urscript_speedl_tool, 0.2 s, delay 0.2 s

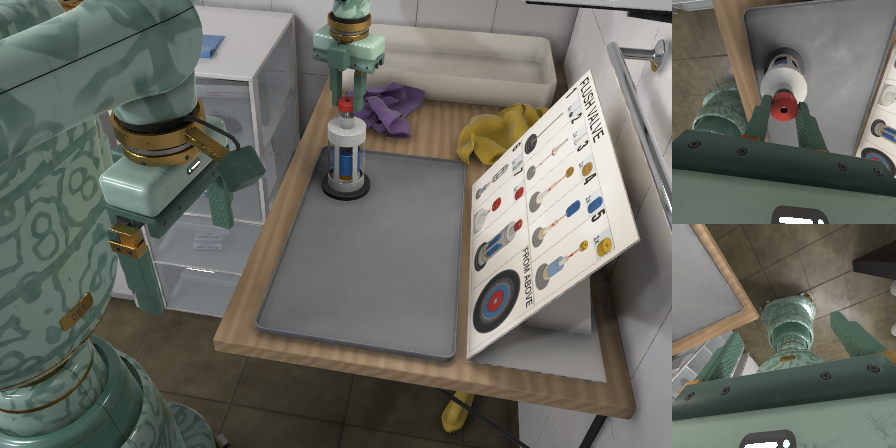R -135 380 395, 0 100 0, -38 0 -93, 110. L 22 512 921, 0 100 -1, 88 0 -48, 31. Base. Camera 1503, 0 65 76, 100 0 0

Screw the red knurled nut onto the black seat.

speedl(in_tool([0.000, 0.000, 0.000, 0.00, 0.00, 0.00]), a=5) # right
rq_move(0) # right
speedl(in_tool([-0.001, 0.001, 0.029, 0.00, 0.01, -0.19]), a=5) # left
rq_move(206) # left
set_base([0.000, 0.000, 0.00])
